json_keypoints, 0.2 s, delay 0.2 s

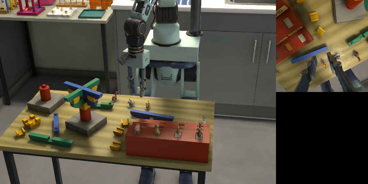R 441 -71 128, 1 0 -100, -30 -96 0, 36. Base. Camera 1847 224 927, -85 -18 -49, -19 98 -3
{"arm": {"points": [440.3, -71.1, 248.2, 449.8, -44.5, 128.3, 433.2, -98.1, 128.2]}, "base": [0.0, 0.0, 0.000]}

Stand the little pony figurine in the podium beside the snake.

{"arm": {"points": [370.4, -153.6, 227.7, 382.0, -128.9, 107.5, 358.6, -179.8, 107.8]}, "base": [-0.1, 0.1, 0.000]}
